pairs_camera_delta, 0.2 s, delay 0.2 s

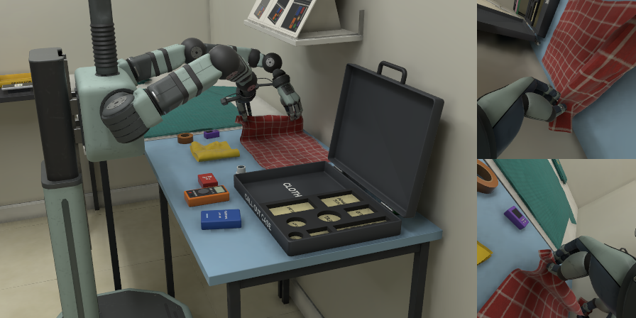R 21 -141 1990, 17 85 50, -23 -46 86, 0, tips 13 35 103, 18 47 105, 4 47 105, -10 42 103. L 187 -148 2022, 22 80 56, -44 -43 79, 0, tips 14 -35 103, 18 -48 105, 3 -47 105, -11 -44 102. Base. Camera 1484, -2 -93 -37

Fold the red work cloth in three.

R: position x=+0 y=+0 z=-1 thumb thumb_x=+0 thumb_y=+4 thumb_z=-1 index index_x=+0 index_y=-4 index_z=-1 middle middle_x=+0 middle_y=-2 middle_z=-1 ring ring_x=+0 ring_y=+0 ring_z=+0 | L: position x=+1 y=+0 z=-1 thumb thumb_x=+0 thumb_y=-12 thumb_z=-5 index index_x=-1 index_y=+8 index_z=-3 middle middle_x=+0 middle_y=+3 middle_z=-1 ring ring_x=+0 ring_y=+0 ring_z=+0 | base forward=+0 left=+0 turn_left=+0.0
